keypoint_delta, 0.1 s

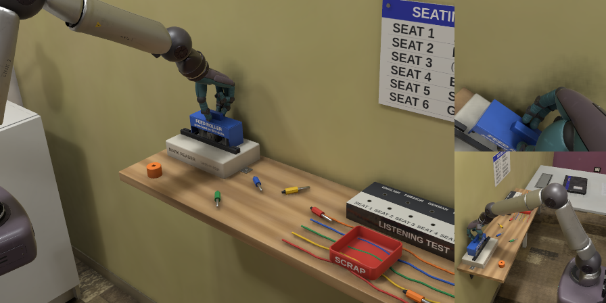R -76 584 1372, 0 100 0, 70 0 71, 26, tips 15 26 124, 24 67 125, 7 67 125, -10 40 66, -22 39 60. Base. Camera 701, -3 45 89, 100 8 0

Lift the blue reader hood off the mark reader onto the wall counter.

R500500500505500505496500495t500505500i500495500m500495500r500500500l500500500 B500500500
